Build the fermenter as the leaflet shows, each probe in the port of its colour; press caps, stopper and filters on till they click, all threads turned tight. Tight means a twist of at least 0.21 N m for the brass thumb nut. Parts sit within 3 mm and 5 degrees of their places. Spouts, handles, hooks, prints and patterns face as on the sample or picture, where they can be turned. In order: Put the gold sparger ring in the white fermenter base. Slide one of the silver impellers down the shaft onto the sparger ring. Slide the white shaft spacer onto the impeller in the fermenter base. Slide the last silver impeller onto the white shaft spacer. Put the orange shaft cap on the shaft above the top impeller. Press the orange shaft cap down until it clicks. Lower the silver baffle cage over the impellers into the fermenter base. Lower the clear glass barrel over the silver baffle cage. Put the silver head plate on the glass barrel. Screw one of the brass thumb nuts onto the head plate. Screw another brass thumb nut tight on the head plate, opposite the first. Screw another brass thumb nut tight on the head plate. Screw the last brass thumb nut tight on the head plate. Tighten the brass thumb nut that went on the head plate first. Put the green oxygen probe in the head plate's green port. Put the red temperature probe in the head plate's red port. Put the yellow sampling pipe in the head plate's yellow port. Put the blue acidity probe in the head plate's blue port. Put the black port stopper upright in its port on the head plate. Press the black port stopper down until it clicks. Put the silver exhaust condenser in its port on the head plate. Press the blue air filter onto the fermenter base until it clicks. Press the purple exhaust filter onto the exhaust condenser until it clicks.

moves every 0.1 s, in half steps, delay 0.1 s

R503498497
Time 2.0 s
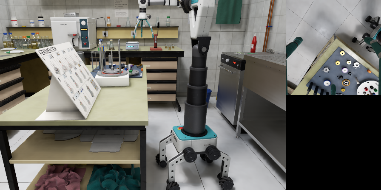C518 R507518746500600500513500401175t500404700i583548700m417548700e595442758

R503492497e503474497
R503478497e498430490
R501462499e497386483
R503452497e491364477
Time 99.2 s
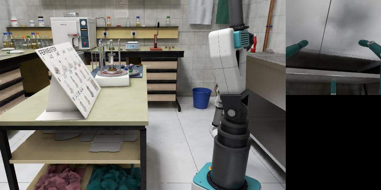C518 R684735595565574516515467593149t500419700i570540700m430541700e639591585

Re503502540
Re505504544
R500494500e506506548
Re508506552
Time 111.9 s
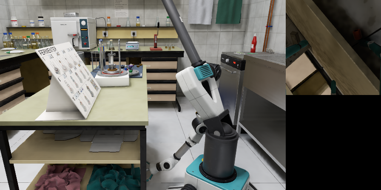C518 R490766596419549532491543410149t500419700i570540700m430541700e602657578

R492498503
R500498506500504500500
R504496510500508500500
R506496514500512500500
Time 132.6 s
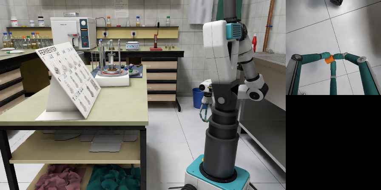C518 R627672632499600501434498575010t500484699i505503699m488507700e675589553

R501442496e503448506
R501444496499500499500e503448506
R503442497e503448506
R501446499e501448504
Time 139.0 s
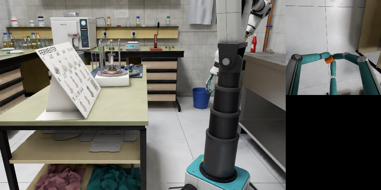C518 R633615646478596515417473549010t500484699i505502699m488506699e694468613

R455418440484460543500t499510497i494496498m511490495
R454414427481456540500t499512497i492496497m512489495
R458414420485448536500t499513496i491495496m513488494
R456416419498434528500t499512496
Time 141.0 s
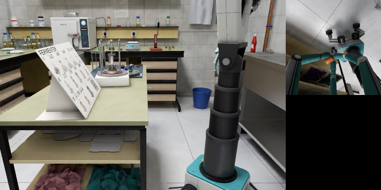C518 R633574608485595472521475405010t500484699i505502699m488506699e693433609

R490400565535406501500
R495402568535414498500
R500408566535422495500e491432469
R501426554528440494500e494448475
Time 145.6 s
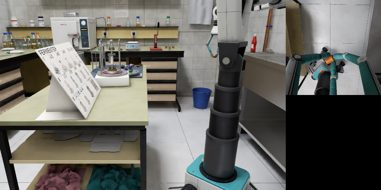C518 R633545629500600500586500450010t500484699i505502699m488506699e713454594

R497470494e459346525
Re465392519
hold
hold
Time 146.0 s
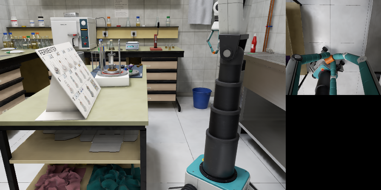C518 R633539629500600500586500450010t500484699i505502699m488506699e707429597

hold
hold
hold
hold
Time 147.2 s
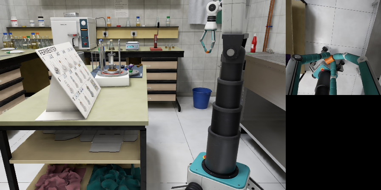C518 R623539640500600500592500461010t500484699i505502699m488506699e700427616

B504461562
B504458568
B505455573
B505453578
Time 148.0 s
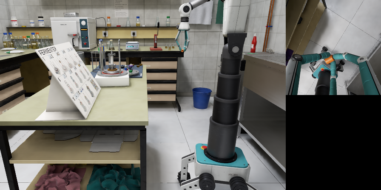C518 R580539668500600500600500501010t500484699i505502699m488506699e662427675

B507445589
B507445589
B507445588
B507446587
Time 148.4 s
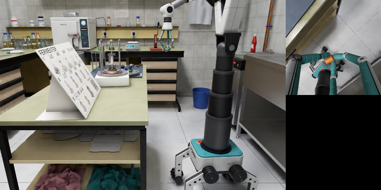C518 R549539675500600500596500526010t500484699i505503699m488507699e627427703

B506447585
B506449582
B506452578
B505454574
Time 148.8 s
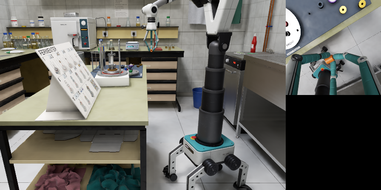C518 R519540675500600500587500549010t500484699i505503699m488507699e588427721

B504457570
B504460565
B504464558
B503468552
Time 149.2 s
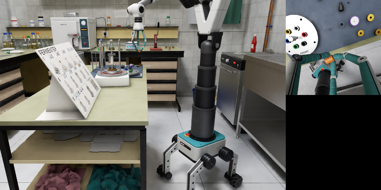C518 R495540669500600500576500565010t500484699i505503699m488507699e553427728

B502472545
B502476538
B501481530
B501486523
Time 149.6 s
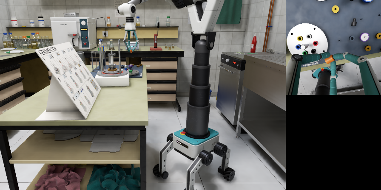C518 R481540664500600500568500574010t500484699i505503699m488507699e529427728

B501491515
hold
hold
hold
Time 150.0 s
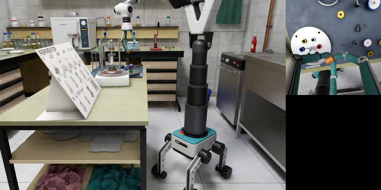C518 R477540661500600500565500576010t500484699i505503699m488507699e520427728

hold
hold
hold
hold
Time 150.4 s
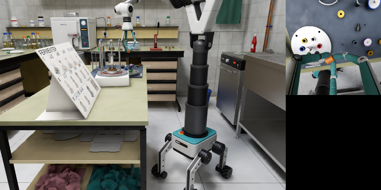C518 R477539661500600500565500576010t500484699i505503699m488507699e521427728

Re504510504
Re507524510
Re512538517
Re512544517
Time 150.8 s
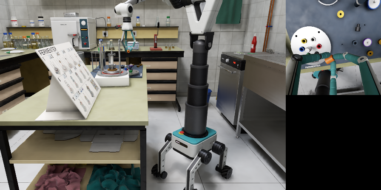C518 R477539661500600500565500576010t500484699i505503699m488507699e521428728

Re513544518
Re510542513
Re512540514
Re510540510
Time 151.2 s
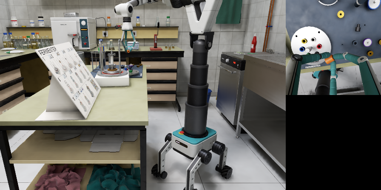C518 R477539661500600500565500576010t500484699i505503699m488507699e523435731

Re510540510
Re511538511
Re511540511
Re509542506
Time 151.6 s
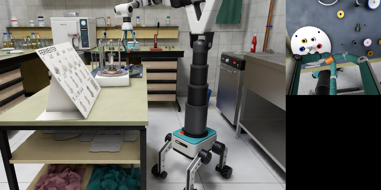C518 R477539661500600500565500576010t500484699i505503699m488507699e524442733

Re509540506
Re509540506
hold
hold
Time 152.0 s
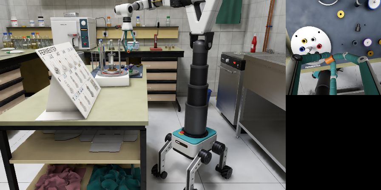C518 R477540661500600500565500576010t500484699i505503699m488507699e526448733

hold
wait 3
R504500501504500501500
R507506504510498504500
R514516511521498510500
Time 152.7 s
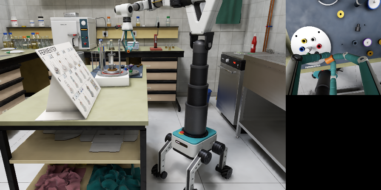C518 R477540661500600500565500576010t500484699i505503699m488507699e526450734

R520526517531496514500
R524534521543494516500
R526538525547494518500
R526540525550494518500
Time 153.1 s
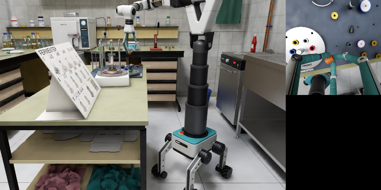C518 R479543665494599515564492576010t500484699i505503699m488507699e521449731

R527542526550494518500t499510497i496497499m512490495
R527542526551494519500
R527544526551494519500
R527544526551494519500
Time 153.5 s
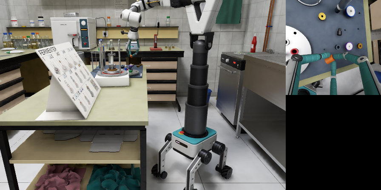C518 R483550671484590541563477574010t500484699i505503699m489507699e508451722

R527546526550496518500
R527546529550496518500t500509497i495498498m510490495
R527548529550496518500e428568391
R529552531551496516500e436576385
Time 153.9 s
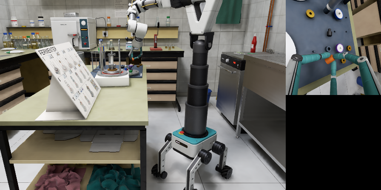C518 R486557677474573564564463568010t500484699i505503699m489507699e492459707

R529554531551496516500e437572367
R526556531550498515500e444568357
R523554528545498514500e457566358
R514546522534498511500i494496498m511489495e476556390
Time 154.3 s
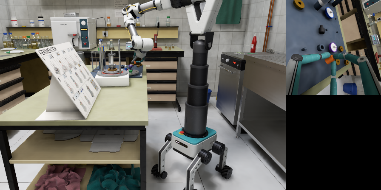C518 R490564684468549581566451556010t500485699i505503699m489507699e481472686

R513536515523498508500i496497498m510490495
R510522510
R507510504504500501500
hold
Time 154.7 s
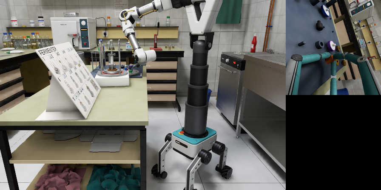C518 R491570687464533587568446549010t500485699i505503699m489507699e478481670

hold
hold
R503498500
hold
hold
R504498501
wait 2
R503502500497504509500
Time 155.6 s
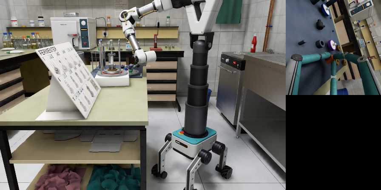C518 R492570687464533587568445548010t500485699i505503699m489507699e478481670

R506506500495506517500
R506510500490508524500
R506512500489508526500
R503512500492508520500
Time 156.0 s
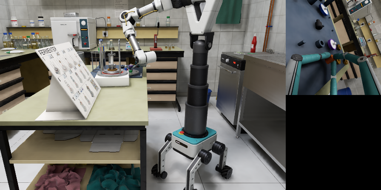C518 R492571688465533588573451548010t500485699i505503699m489507699e479482670

R503512500
R503508500499502504500t500508498i495498498m510489495
hold
hold
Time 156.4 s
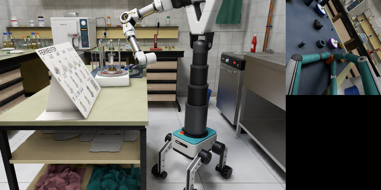C518 R492574688465532588579459547010t500485699i505503699m489507699e480484670

Rt500510498i493497498m511488495
Rt500511497i491496497m512488494
Rt500512496i490495496m513487493
Rt500506498i495497498m507493497
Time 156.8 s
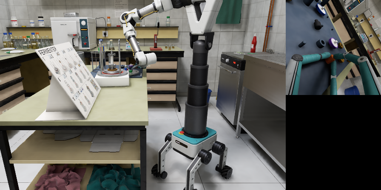C518 R492574688464532588579460547010t500485699i505504699m489507699e480484670

Rt500499500i501500500m500499500
Rm499500500
Rt500498500i502501500m498500500
Rt500498500i502501500m498500500
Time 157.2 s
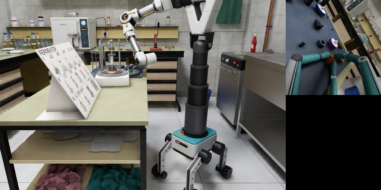C518 R492574688464532588579460547013t500484699i507504699m488508699e480484670

Rt500497500i502501500m497501500
Rt500496500i503502500m497502500
Rt500499500
Rt500501500i501501500m497501500
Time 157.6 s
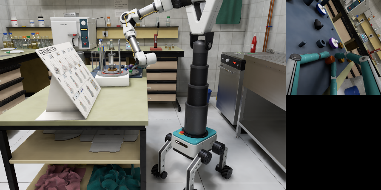C518 R492574688464533588578459547018t500480699i509506700m486509699e480484670

hold
Rt500502500m497501500
Rt500501500
hold
Rm497500501
Rm496500501
hold
R504496499
R507488490e496494493
R508480483497500500500t500499500i502501500m495500500e491484486
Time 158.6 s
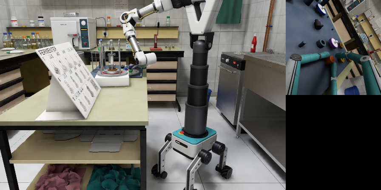C518 R492574688465533588578459547020t500482699i510506700m485510699e480484670

R510474479490500496500t500497500i508504500m495501500e489466503
R510470484479500490500m499501500e493448535
R507472493466500486500m501500500e500426578
R504474501456500482500m502500500
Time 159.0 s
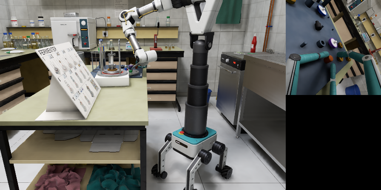C518 R493571685465537586578460549029t500479699i516510700m479511699e478480670

R501476504450500479500
R500476506449500478500
R500478506449498478500
R502478507449498478500
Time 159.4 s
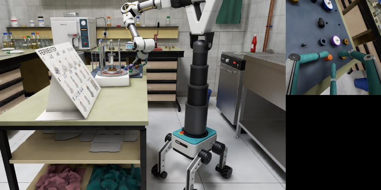C518 R493569684471562573574466558030t500479699i518511700m481511699e482465690

R500480508450496477500
R499480510449494475500e679454677
R496480513449492475500
R496480516449488475500
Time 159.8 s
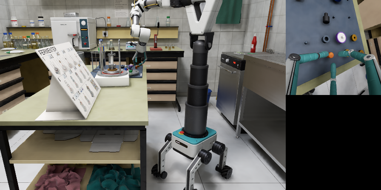C518 R494568684480583552569474568030t500479699i518511700m481511699e504455719

R493480518452484475500
R492480520452480475500
R490480521453478477500
R492482520454478481500e616480535
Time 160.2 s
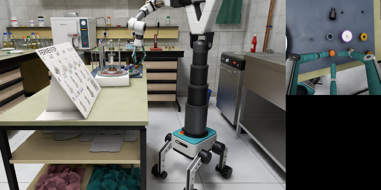C518 R493566685491596526560485578030t500479699i518511700m481511699e532450736

R493486516463482486500
R495490511473486490500
hold
hold
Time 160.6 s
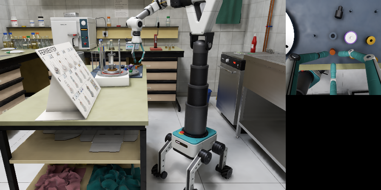C518 R493564687498600503551498586030t500479699i518511700m481511699e547447741

R500498497
R500498497499500499500
hold
hold
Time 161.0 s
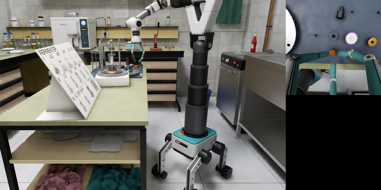C518 R492564687500600500549500587030t500479699i518511700m481511699e549447741

hold
R503512497
R501526496501498501500
R501546496
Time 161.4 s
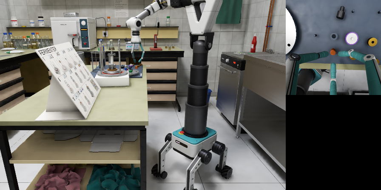C518 R492564687500600500549500587030t500479699i518511700m481511699e548447741

R501556496500496500500
R501552496e470518493
R503538497e477512495
R503520497e489510497
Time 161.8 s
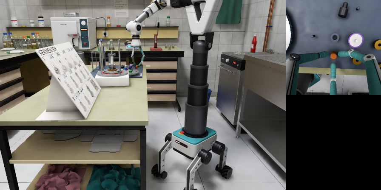C518 R492572687500600500548500588030t500479699i518511700m481511699e543448740

R501508499
hold
Rt500502500i497498500m502499500
Rt500508500i496497500m507496500
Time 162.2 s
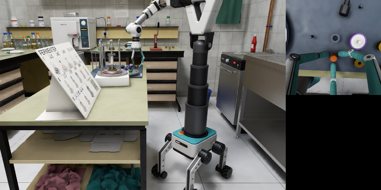C518 R492575687500600500548500588030t500479699i518511700m481511699e542449739

Rt500510500i496497500m509495500
Rt500504500i496498500m504498500
Rt500503500i495498500m504498500
Rt500503499i495498498m505497498
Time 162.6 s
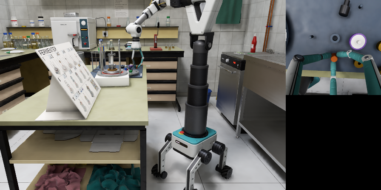C518 R492575687500600500548500588016t500487699i514508700m488507700e542449739

Rt500510497i487493495m513492495
Rt500516494i480488491m521488491
Rt500517493i478487490m523488490
hold
